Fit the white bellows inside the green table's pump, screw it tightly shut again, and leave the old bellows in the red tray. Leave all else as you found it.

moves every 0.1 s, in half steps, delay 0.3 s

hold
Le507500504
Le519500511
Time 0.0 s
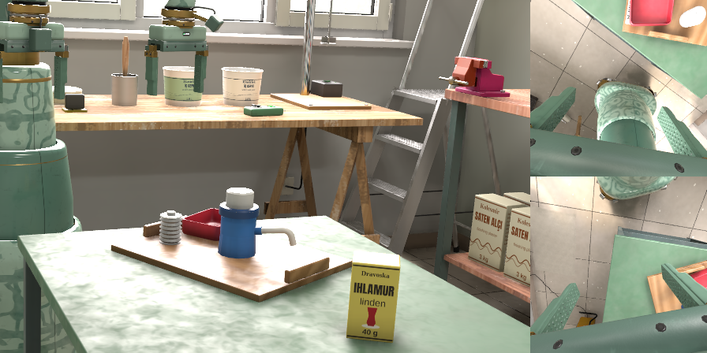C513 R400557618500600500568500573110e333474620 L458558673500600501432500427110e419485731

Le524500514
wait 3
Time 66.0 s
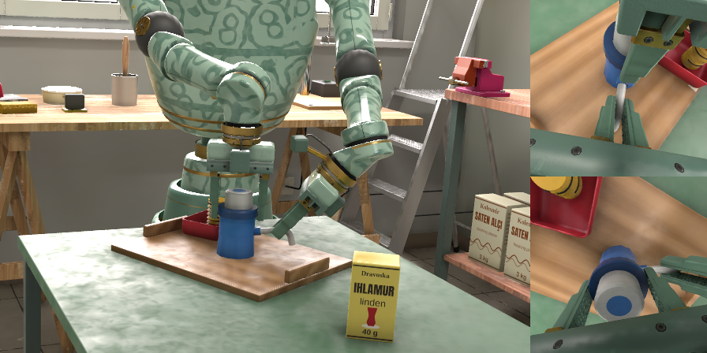C513 R493601605500600500599500485067e451528661 L510606603436576506509500600010e546541669

R501498503502518501500
hold
hold
R499498502500510500500
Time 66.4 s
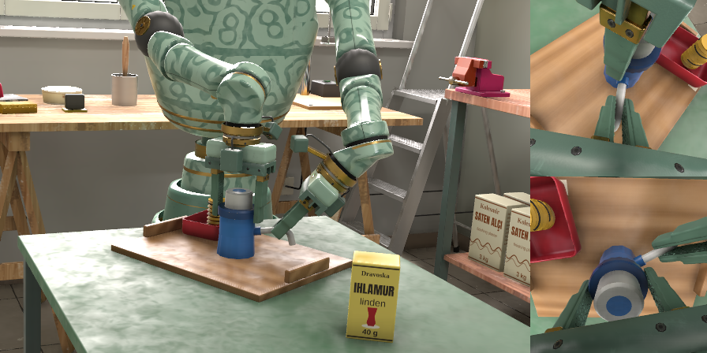C513 R493601605500600500589500454067e450528661 L510606603436577506509500600010e546541668

R499500502500522500500
R500500500500534500500
R502498501502540501500
R500500500500540500500
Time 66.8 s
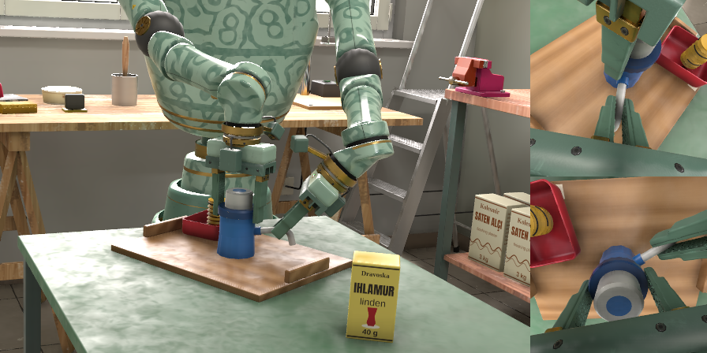C513 R493601605500600500586500449067e450529661 L510606603436577506509500600010e546541669

R501500498497536501500
hold
R502498497500514500500
hold
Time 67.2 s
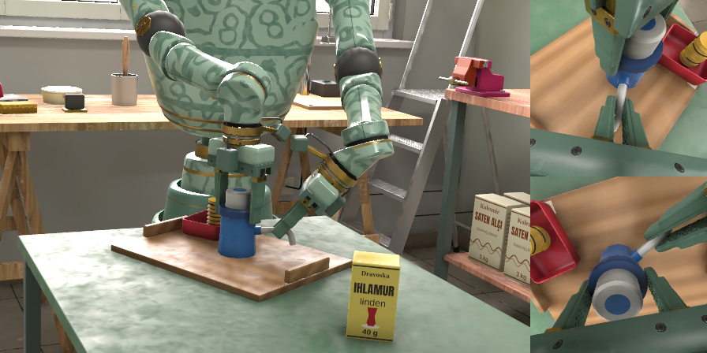C513 R493601605500600501573501432068e450529661 L510606603436577507511501599011e546540668

R503498499498510499500
hold
hold
R504500498498516499500
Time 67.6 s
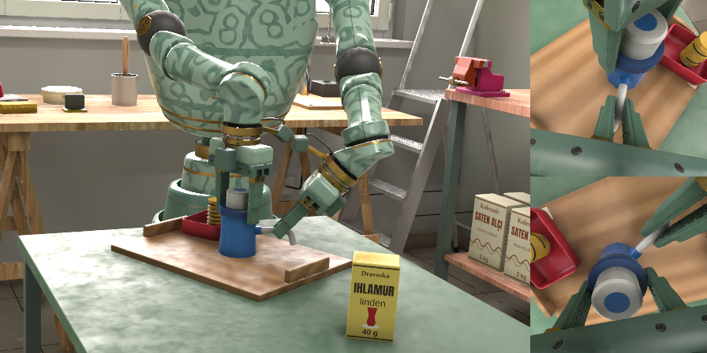C513 R492601605499600501570501429068e451529661 L510606603436577507511500599011e546540668

R504500498498524499500
R504498498498528499500
R504498498498528499500
hold
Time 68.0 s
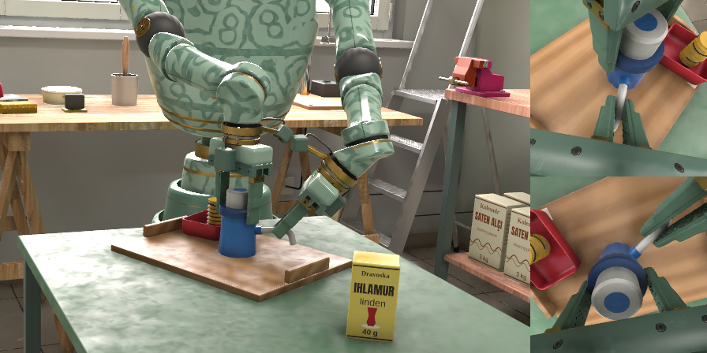C513 R492601605499600501567501426068e451529661 L510606603436577507511500599011e546540668

R507498500498512499500
hold
hold
R507498500499508497522 L491500499501494503529
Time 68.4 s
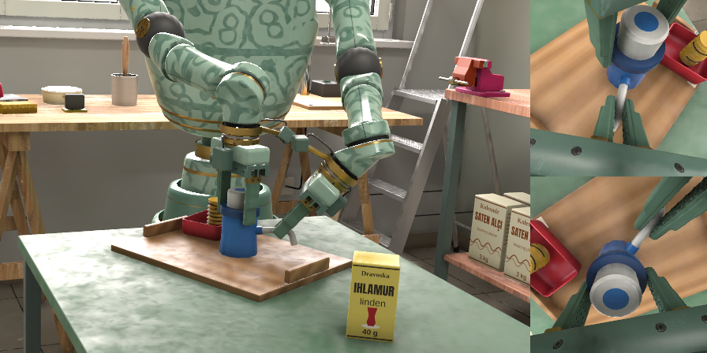C513 R492601605499600501559501420068e451529661 L511606603437577507511500599011e546540668

hold
L497500501
hold
R500498500 L502498501
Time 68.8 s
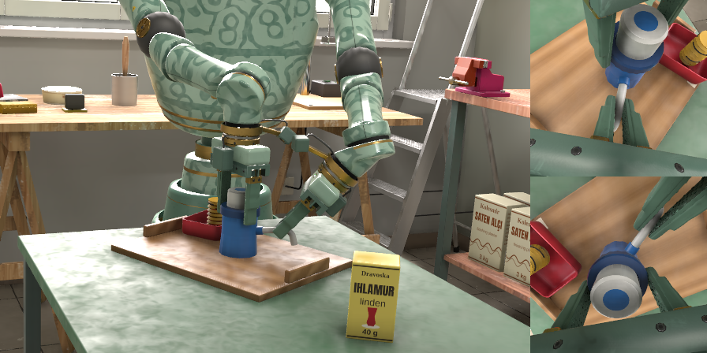C513 R493601605500600501558501419090e451528661 L510606603436576507510500599031e546540668

R499488502 L507490500
R499472502 L517480498
R501448503 L529466498
R500428504 L539452497
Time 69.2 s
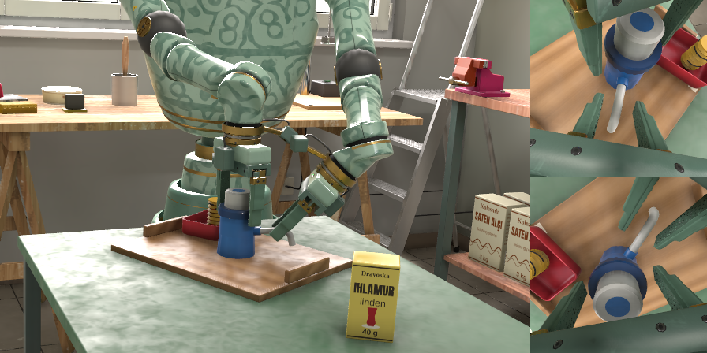C513 R493601605500600501556501417090e451529661 L510606603435576506509500600040e546541669

R492422514 L546446497
R485424526e486528515 L543448498
R478432538e487536522 L532460498
R474442545e489534523 L520474498
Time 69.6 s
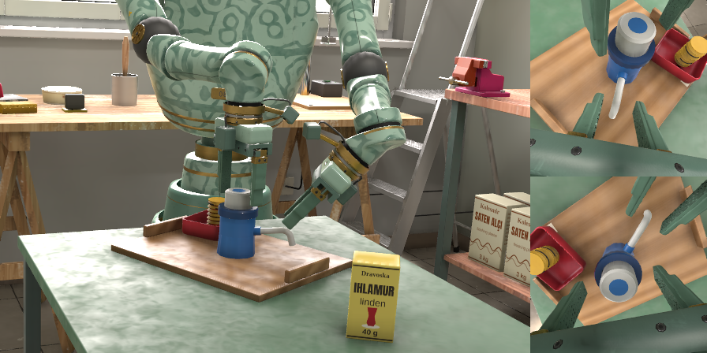C513 R493588606500600500556500417090e448533663 L517597602436576505508500600040e552542671

R477458535e487522513 L509488501
R484474523e489510503
R493488512e494504499
hold
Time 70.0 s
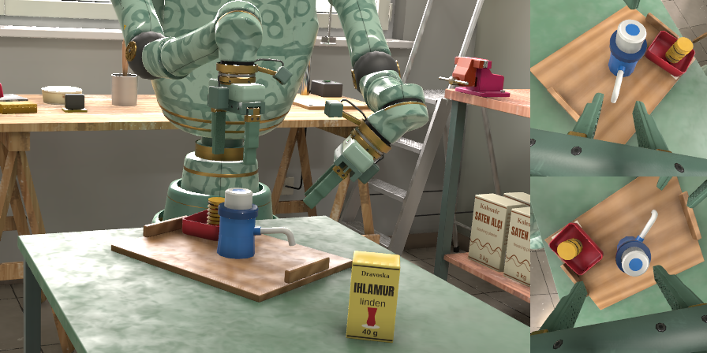C513 R487574613501600500556499417090e444540667 L523590602436576505509500600040e555541671

hold
R501500503
hold
hold
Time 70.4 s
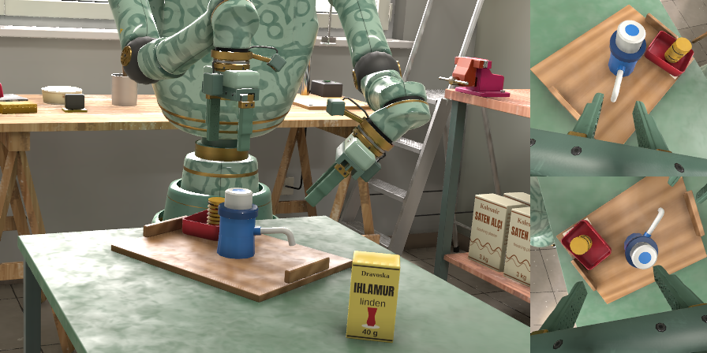C513 R486571615500600500556500417090e443541667 L523590602435576506509500600040e555542671

hold
hold
hold
hold
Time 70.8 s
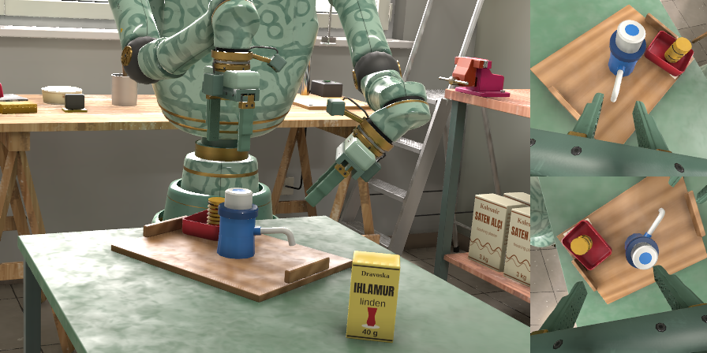C513 R486572615500600500556500417090e443541667 L523590602435576506509500600040e555542671

hold
hold
hold
hold
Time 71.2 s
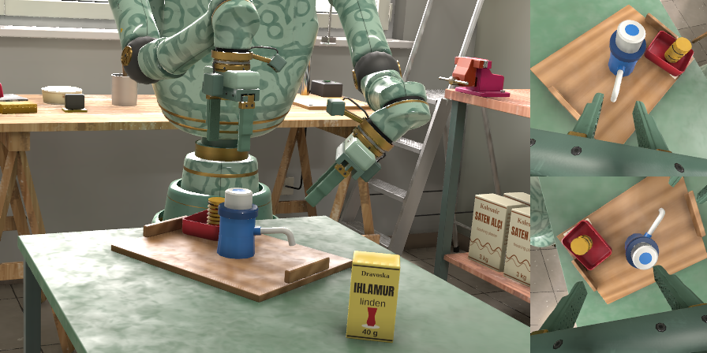C513 R486572615500600500556500417090e443541667 L523590602435576506509500600040e555542671

done
